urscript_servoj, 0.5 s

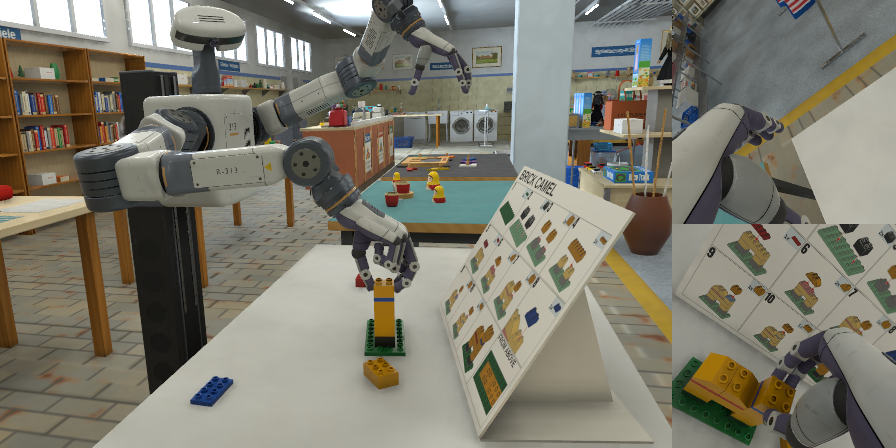R joints 57 76 -53 87 83 -56 -1, 578 -490 109, 1 0 -100, 99 16 1, 25, tips 15 27 124, 24 67 125, 6 67 125, -10 42 56, -22 42 51. L joints 112 8 -73 66 70 -97 54, 628 -9 410, 0 0 -100, -100 0 0, 96, tips 15 12 123, 21 -106 124, 4 -106 125, -13 -107 122, -28 -104 102. Torso joints 587. Base. Camera 715 -1287 383, -25 94 -22, 97 25 -4
servoj([0.9876, 1.3266, -0.9282, 1.5259, 1.4407, -0.9840, -0.0147]) # right
rq_move(188) # right
set_thumb([0.015, 0.027, 0.124]) # right
set_index([0.024, 0.067, 0.125]) # right
set_middle([0.006, 0.067, 0.125]) # right
set_ring([-0.010, 0.042, 0.056]) # right
set_little([-0.022, 0.042, 0.051]) # right
servoj([1.9490, 0.1367, -1.2747, 1.1469, 1.2211, -1.6886, 0.9501]) # left
rq_move(0) # left
set_thumb([0.015, 0.012, 0.123]) # left
set_index([0.021, -0.106, 0.124]) # left
set_middle([0.004, -0.106, 0.125]) # left
set_ring([-0.013, -0.107, 0.122]) # left
set_little([-0.028, -0.104, 0.102]) # left
set_torso([0.587])
set_base([0.000, 0.000, 0.0000])

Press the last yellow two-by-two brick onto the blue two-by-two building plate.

servoj([0.9900, 1.3194, -0.9278, 1.5209, 1.4387, -0.9971, -0.0156]) # right
rq_move(227) # right
set_thumb([0.018, 0.054, 0.114]) # right
set_index([0.022, 0.054, 0.121]) # right
set_middle([0.005, 0.054, 0.120]) # right
set_ring([-0.011, 0.043, 0.056]) # right
set_little([-0.021, 0.041, 0.052]) # right
servoj([1.9497, 0.1328, -1.2753, 1.1382, 1.2210, -1.6874, 0.9458]) # left
set_base([0.000, 0.000, -0.0002])
